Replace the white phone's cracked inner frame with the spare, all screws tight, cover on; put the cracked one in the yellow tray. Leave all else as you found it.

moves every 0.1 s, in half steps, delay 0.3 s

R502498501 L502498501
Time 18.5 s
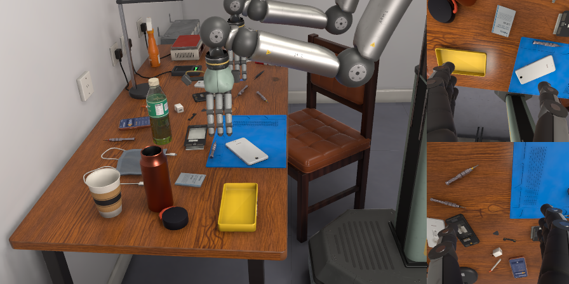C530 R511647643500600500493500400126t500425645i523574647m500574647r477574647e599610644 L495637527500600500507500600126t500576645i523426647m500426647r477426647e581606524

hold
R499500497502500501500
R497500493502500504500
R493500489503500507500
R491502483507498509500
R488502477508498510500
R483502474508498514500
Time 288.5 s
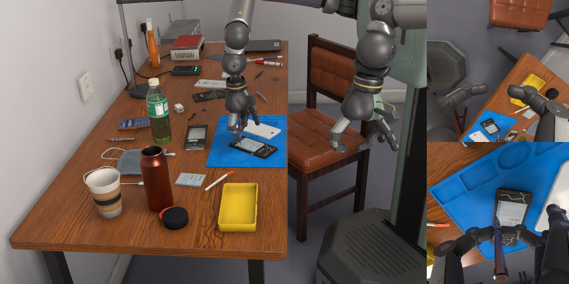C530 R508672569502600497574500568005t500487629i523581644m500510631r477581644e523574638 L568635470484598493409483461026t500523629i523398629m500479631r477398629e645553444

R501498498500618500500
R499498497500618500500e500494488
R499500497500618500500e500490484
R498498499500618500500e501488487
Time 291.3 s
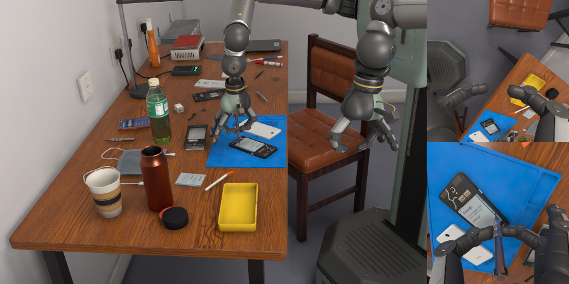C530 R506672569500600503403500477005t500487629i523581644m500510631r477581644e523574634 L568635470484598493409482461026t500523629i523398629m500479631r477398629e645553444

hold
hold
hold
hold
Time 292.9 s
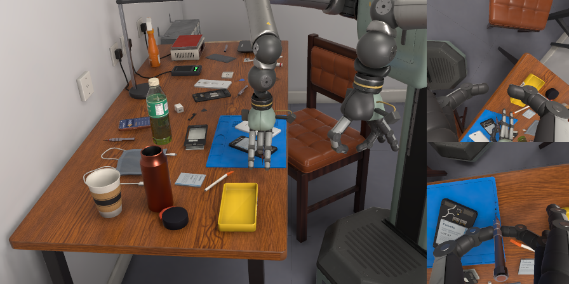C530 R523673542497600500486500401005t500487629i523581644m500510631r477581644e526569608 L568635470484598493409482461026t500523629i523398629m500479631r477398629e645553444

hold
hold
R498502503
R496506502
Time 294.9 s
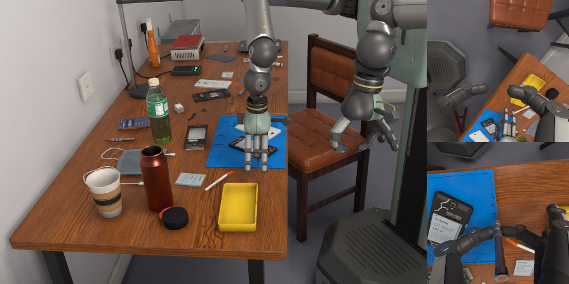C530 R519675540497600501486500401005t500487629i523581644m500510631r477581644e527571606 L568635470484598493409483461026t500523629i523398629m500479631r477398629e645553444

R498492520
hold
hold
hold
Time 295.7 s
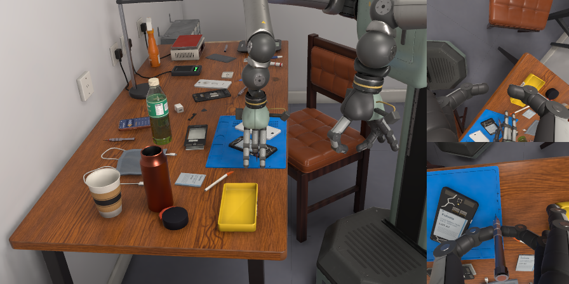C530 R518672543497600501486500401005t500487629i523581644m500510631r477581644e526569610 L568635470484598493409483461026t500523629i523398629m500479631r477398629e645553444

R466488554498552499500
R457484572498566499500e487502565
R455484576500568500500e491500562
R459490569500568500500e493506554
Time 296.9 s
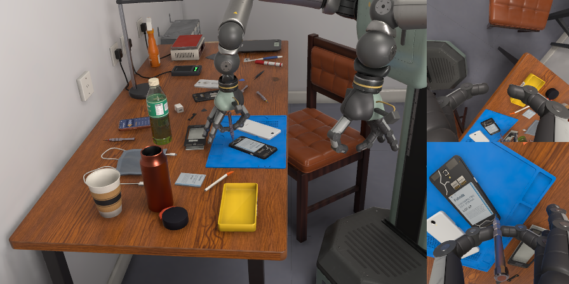C530 R500671573499600503403500474005t500487629i523581644m500510631r477581644e523575637 L568635470484598493409482461026t500523629i523398629m500479631r477398629e645553444

hold
R503508502
R502516504
R502512504
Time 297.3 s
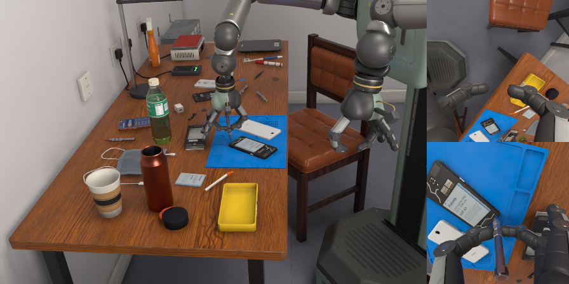C530 R499672575500600503401500488005t500487629i523581644m500510631r477581644e523576638 L568635470484598493409482461026t500523629i523398629m500479631r477398629e645553444

R502504501500492500500
R503504499500450500500e501490491
R501504498500406500500
R501504498500384500500e503478490
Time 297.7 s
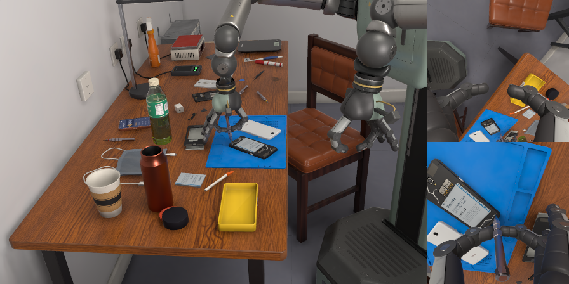C530 R499674575500600503401500487005t500487629i523581644m500510631r477581644e523577638 L568635470484598493409482461026t500523629i523398629m500479631r477398629e645553444

R504504498500380500500
R505504499500380500500
R505504499498380499500e505478496
R506504501498380499500
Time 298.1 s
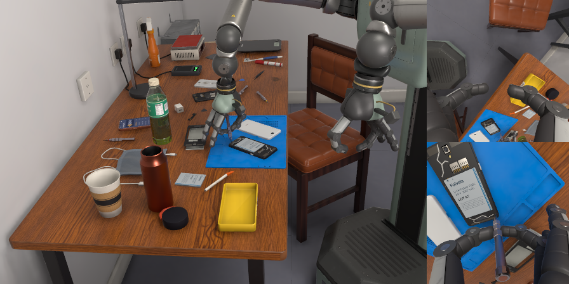C530 R499674574498600502431500427005t500487629i523581644m500510631r477581644e523572636 L568635470484598493409483461026t500523629i523398629m500479631r477398629e645553444

R506504501500380500500
R506504501500382500500e506478494
R507504504500384500500
R507504504500386500500e501498503
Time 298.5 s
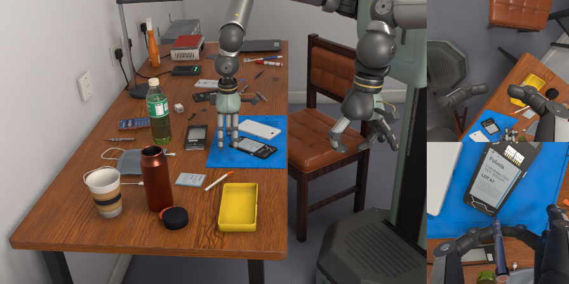C530 R500674574497600499512500401005t500487629i523581644m500510631r477581644e524567636 L568635470484598493409482461026t500523629i523398629m500479631r477398629e645553444

R506504506498384499500e500500500
R504504505498384499500e503490495
R504504505500384500500e500498496
R503504507500386500500
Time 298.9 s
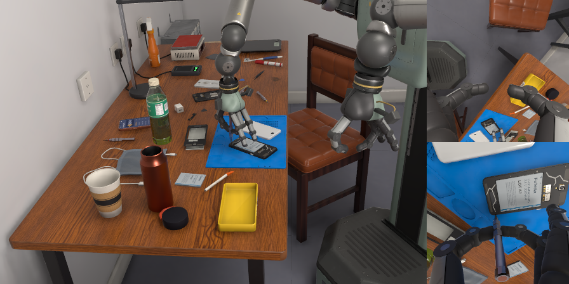C530 R501674574499600497589500454005t500487629i523581644m500510631r477581644e525564636 L568635470484598493409482461026t500523629i523398629m500479631r477398629e645553444

R503504507498386499500e499502497
R501504505500386500500
R501504505500386500500e497508493
R501504505501386498500e495516497
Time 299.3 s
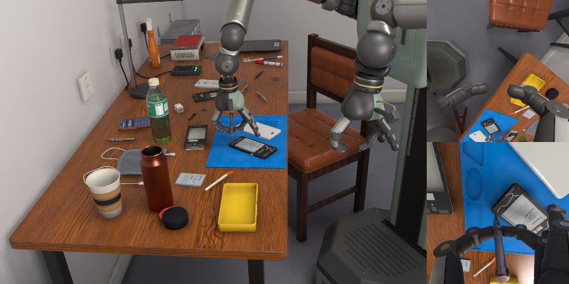C530 R501674574500600497596500526005t500487629i523581644m500510631r477581644e526562636 L568635470484598493409482461026t500523629i523398629m500479631r477398629e645553444

R499504506501386498500e496512495
R500504504498386499500e497510493
R501504503498386499500e495516497
R498504503500384500500e495514492
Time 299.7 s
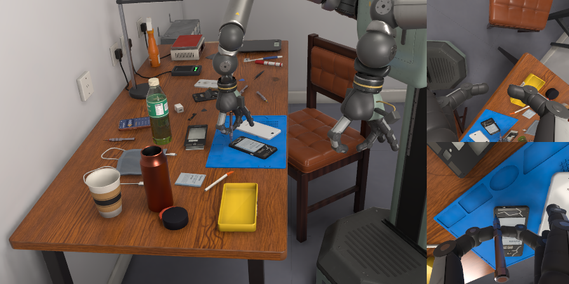C530 R501674575502600499544500590005t500487629i523581644m500510631r477581644e526563635 L568635470484598493409482461026t500523629i523398629m500479631r477398629e645553444

R498504503500382500500e495510488
R498504499500380500500e496510491
R498504499501380498500
R500504500501398498500
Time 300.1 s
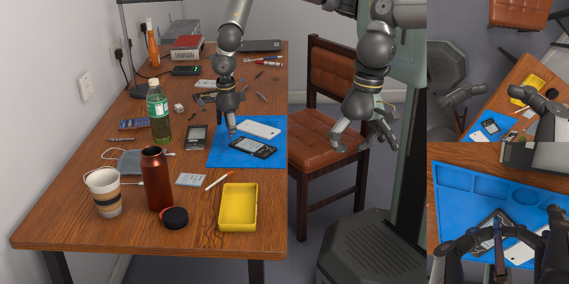C530 R500674576502600501451500587005t500487629i523581644m500510631r477581644e525565635 L568635470484598493409482461026t500523629i523398629m500479631r477398629e645553444

R502504501500444500500
hold
hold
R502494504
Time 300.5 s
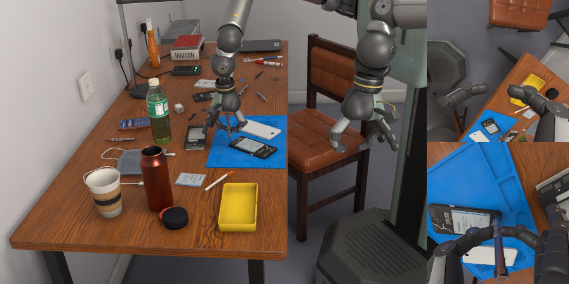C530 R499674575501600503407500537005t500487629i523581644m500510631r477581644e525563632 L568635470484598493409482461026t500523629i523398629m500479631r477398629e645553444

R501486503500508500500
R502488501500548500500
R505494503500594500500
R506498506500616500500
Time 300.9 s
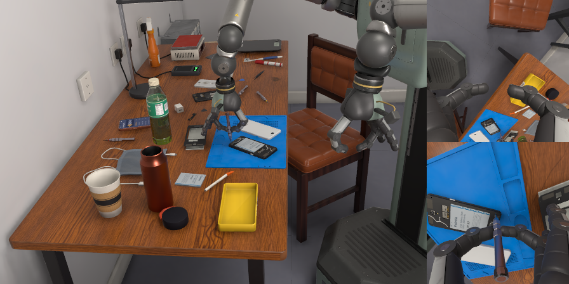C530 R499673575501600503408500538005t500487629i523581644m500510631r477581644e526562633 L568635470484598493409483461026t500523629i523398629m500479631r477398629e645553444

R505498503500618500500
R506500501500618500500
R507498500500616500500
R505498499500618500500
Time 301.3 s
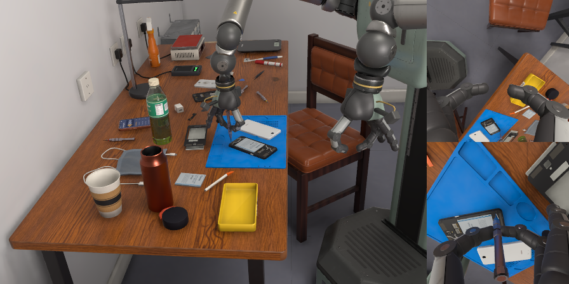C530 R500672576503600501462500592005t500487629i523581644m500510631r477581644e524568637 L568635470484598493409482461026t500523629i523398629m500479631r477398629e645553444

R505500499500620500500
R505500499502618501500e497520505
R504498498500618500500
R502498497500620500500e498516503
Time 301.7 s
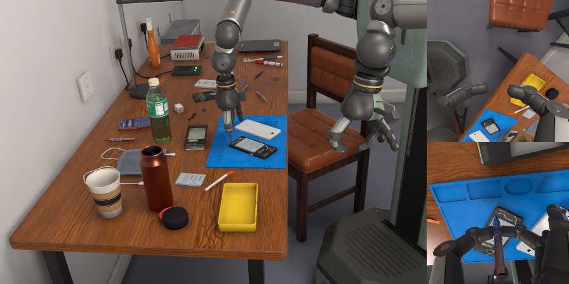C530 R501672575502600498547500588005t500487629i523581644m500510631r477581644e523574641 L568635470484598493409482461026t500523629i523398629m500479631r477398629e645553444

R502498497500620500500e499504495
R500498496500620500500e499500490
R499498497500620500500e499498490
R499500497500620500500e499500490
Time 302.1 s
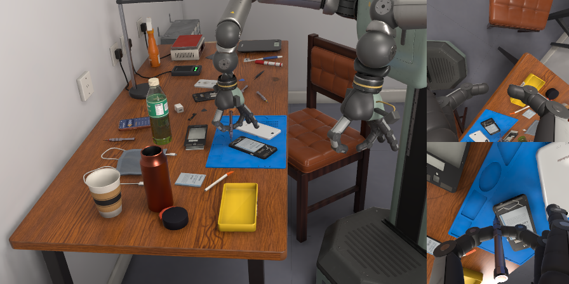C530 R501672575501600497596500530005t500487629i523581644m500510631r477581644e523576642 L568635470484598493409483461026t500523629i523398629m500479631r477398629e645553444

R499498497500618500500e500494488
R498498499500618500500e499496486
R497498501500618500500e500490484
R496498502500618500500
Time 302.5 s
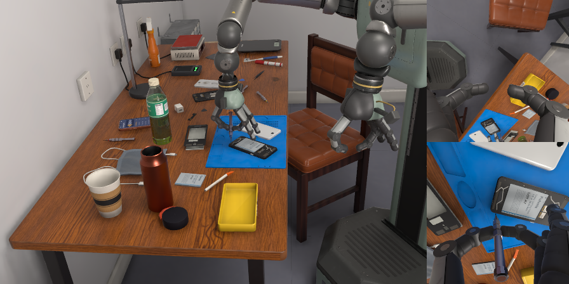C530 R501672574498600497583500444005t500487629i523581644m500510631r477581644e523576641 L568635470484598493409483461026t500523629i523398629m500479631r477398629e645553444

R496498502500618500500e499498486
R498500503500618500500e499494486
R498498503500618500500e500492484
R499498506500620500500e500498488
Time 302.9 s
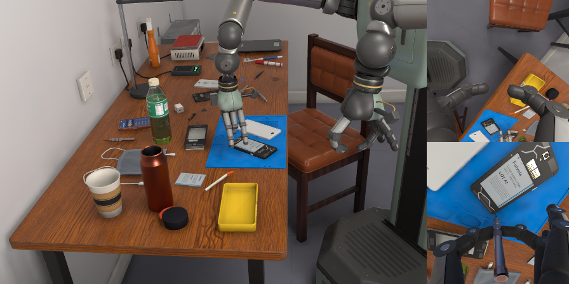C530 R500672573497600499508500400005t500487629i523581644m500510631r477581644e523574639 L568635470484598493409483461026t500523629i523398629m500479631r477398629e645553444

R499498506500618500500
R501498505500620500500e499504495
R501500505500610500500
R502498504502570501500e500498493
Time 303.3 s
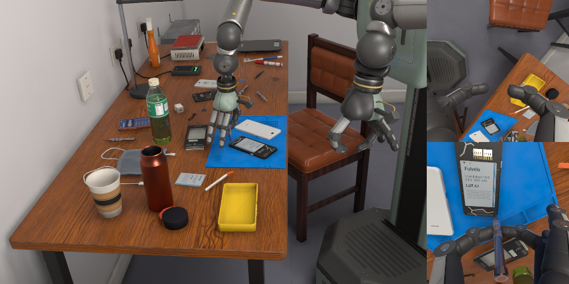C530 R499672574498600502421500439005t500487629i523581644m500510631r477581644e523574638 L568635470484598493409482461026t500523629i523398629m500479631r477398629e645553444

R502498504
hold
hold
R502508501
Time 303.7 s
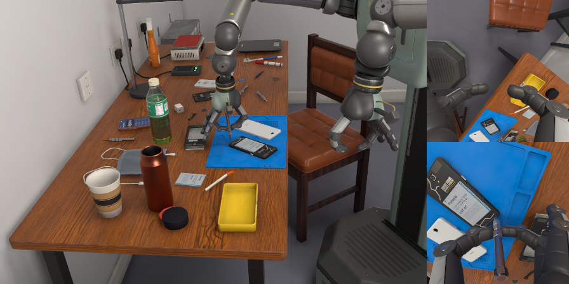C530 R499672575500600503401500488005t500487629i523581644m500510631r477581644e523574637 L568635470484598493409483461026t500523629i523398629m500479631r477398629e645553444

R503516502
R503512502
R502502501500492500500
R503504499500452500500
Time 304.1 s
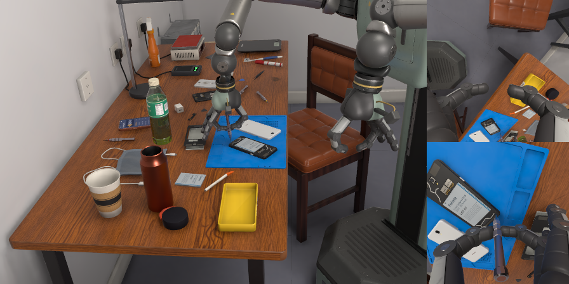C530 R499674575500600503401500488005t500487629i523581644m500510631r477581644e523575637 L568635470484598493409482461026t500523629i523398629m500479631r477398629e645553444

R501502498500406500500
R503502499500384500500e503480490
R504502498500382500500
R504502500500382500500e505478491
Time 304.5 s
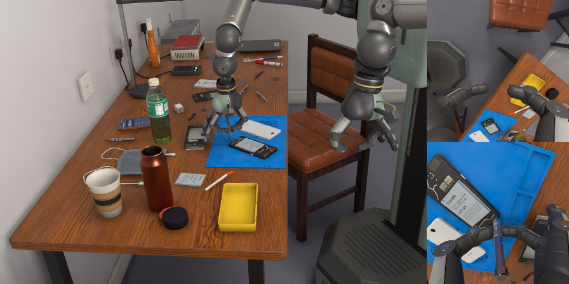C530 R499674574499600503407500464005t500487629i523581644m500510631r477581644e523573637 L568635470484598493409482461026t500523629i523398629m500479631r477398629e645553444

R504502500498378499500
R504502500498378499500
R506502501500380500500e506478494
R506502501500384500500
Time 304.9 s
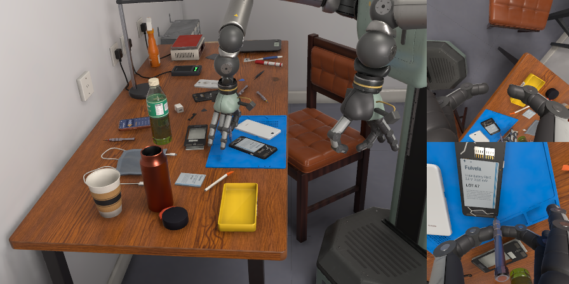C530 R499674574497600501479500402005t500487629i523581644m500510631r477581644e524568636 L568635470484598493409483461026t500523629i523398629m500479631r477398629e645553444

R506502501500384500500e503490499
R505502503498382499500
R504502505498382499500
R506502506500382500500
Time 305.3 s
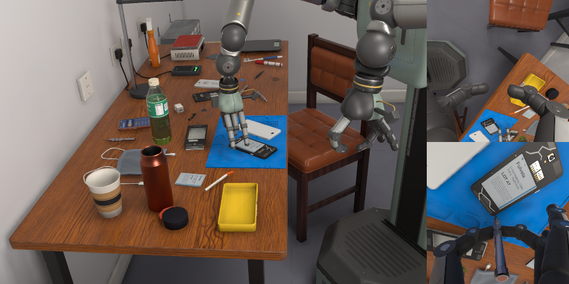C530 R500674573497600498562500422005t500487629i523581644m500510631r477581644e525564636 L568635470484598493409482461026t500523629i523398629m500479631r477398629e645553444

R504502505500384500500e499500497
R503502507498384499500
R503502507498386499500e498506499
R501502505500386500500e498506492
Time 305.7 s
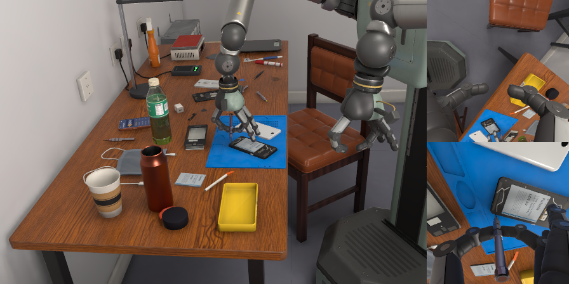C530 R501674574499600497599501487005t500487629i523581644m500510631r477581644e526562636 L568635470484598493409482461026t500523629i523398629m500479631r477398629e645553444

R501502505500386500500e497510493
R500504504500386500500e495514497
R499502506500386500500e494516494
R499502506499386497500e495514492
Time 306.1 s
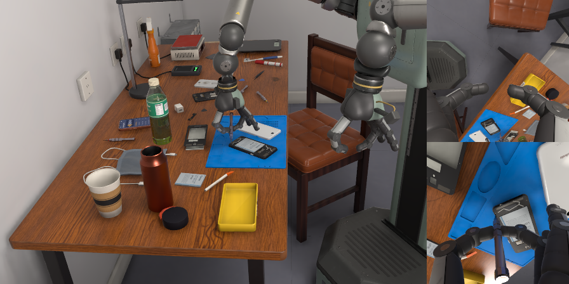C530 R501674575502600497576500566005t500487629i523581644m500510631r477581644e526562635 L568635470484598493409482461026t500523629i523398629m500479631r477398629e645553444

R498504503499386497500e496512491
R499504502500386500500e495514492
R499502502500382500500e494518494
R497502501500380500500
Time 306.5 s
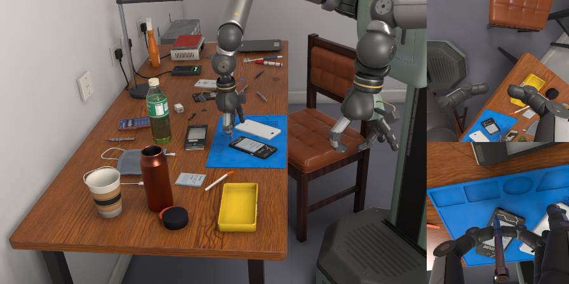C530 R500674576504600500501500600005t500487629i523581644m500510631r477581644e525564635 L568635470484598493409483461026t500523629i523398629m500479631r477398629e645553444

R497504501500380500500
R500504500500402500500
R501502503500448500500
hold
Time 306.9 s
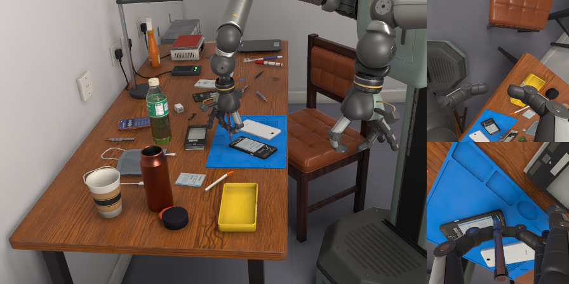C530 R499674575502600502424500565005t500487629i523581644m500510631r477581644e525564632 L568635470484598493409482461026t500523629i523398629m500479631r477398629e645553444

hold
R501494503
R502486501500508500500
R502488501500550500500
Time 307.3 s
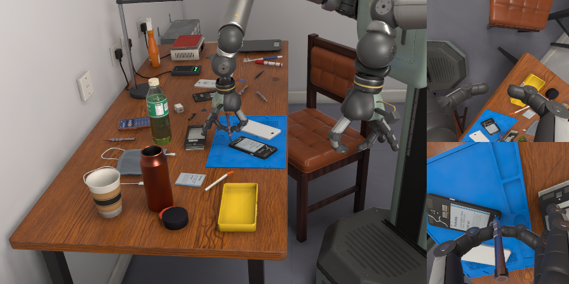C530 R499674575501600503407500536005t500487629i523581644m500510631r477581644e526562632 L568635470484598493409482461026t500523629i523398629m500479631r477398629e645553444

R505494503500594500500e488538523
R505498503500614500500
R504500505500618500500
R503498502500618500500
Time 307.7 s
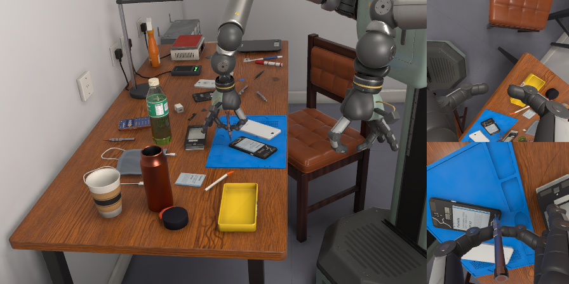C530 R500672575502600502425500566005t500487629i523581644m500510631r477581644e525565634 L568635470484598493409482461026t500523629i523398629m500479631r477398629e645553444

R506498501500618500500e496520514
R507498500500618500500
R507498497500620500500
R505500499502620501500e497524510
